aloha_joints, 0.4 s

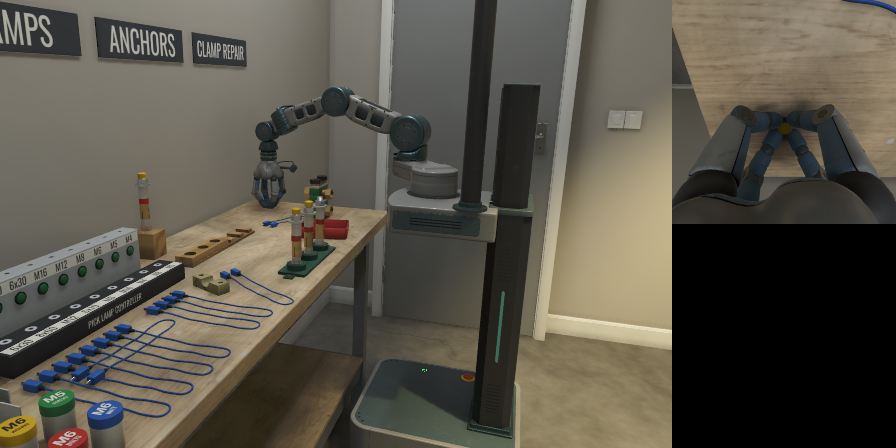R joints 52 -49 62 57 0 61 -49, 677 -161 19, 0 0 -100, 70 72 0, 16, tips 0 -16 157, 18 0 157, 0 19 157, -17 0 157. Torso joints 587. Base. Camera -161 1585 452, 30 -92 -26, -95 -32 1
[0.914, -0.858, 1.084, 0.999, 0.004, 1.058, -0.861, 0.10, 0.000, -0.016, 0.157, 0.018, 0.000, 0.157, 0.000, 0.019, 0.157, -0.017, 0.000, 0.157, 0.587, 0.000, 0.000, 0.000]

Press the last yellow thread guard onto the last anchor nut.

[0.924, -0.876, 1.036, 1.024, 0.004, 1.081, -0.854, 0.01, 0.000, -0.009, 0.154, 0.007, 0.000, 0.152, 0.000, 0.006, 0.151, -0.005, 0.000, 0.151, 0.587, 0.000, 0.000, 0.000]
